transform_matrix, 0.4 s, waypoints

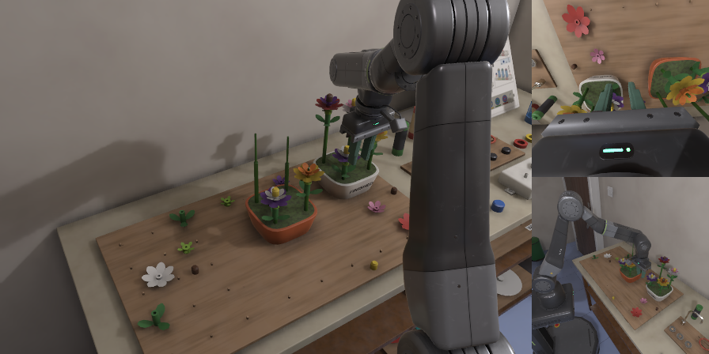R 604 -72 200, 9 4 -100, -37 93 1, 28. Base. Camera -200 301 794, 78 -15 -60, -19 -98 0
matrix: -0.927 -0.365 0.086 0.604 -0.363 0.931 0.040 -0.072 -0.095 0.006 -0.995 0.200; gripper: 0.028
base: 0.000 0.000 0.000

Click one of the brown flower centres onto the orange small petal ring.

matrix: -0.766 -0.623 0.156 0.642 -0.611 0.782 0.124 -0.200 -0.199 -0.001 -0.980 0.104
